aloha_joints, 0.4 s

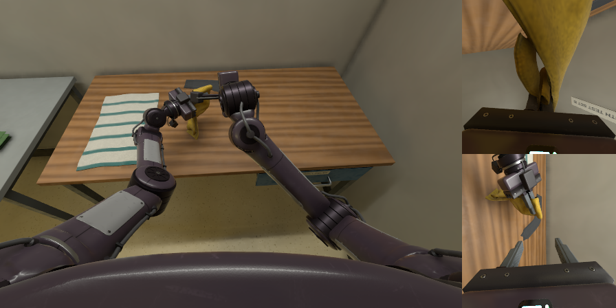R joints 31 4 -45 105 31 -74 96, 617 21 1094, 82 17 -55, 54 10 84, 65. L joints 46 -12 62 42 -71 -44 -52, 729 107 995, 65 -76 -4, 73 62 29, 5. Torso joints 778. Base. Head 0 56. Camera 128 1 1477, 56 0 -83, 0 -100 0
[0.807, -0.207, 1.084, 0.731, -1.242, -0.774, -0.907, 0.04, 0.535, 0.075, -0.783, 1.826, 0.538, -1.294, 1.674, 0.59, 0.778, 0.000, 0.000, 0.000, 0.002, 0.977]

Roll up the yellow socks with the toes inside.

[0.720, -0.183, 0.891, 0.820, -1.282, -0.630, -1.541, 0.00, 0.418, 0.074, -0.711, 1.900, 0.477, -1.220, 1.648, 0.59, 0.778, 0.000, 0.000, 0.000, 0.004, 0.978]
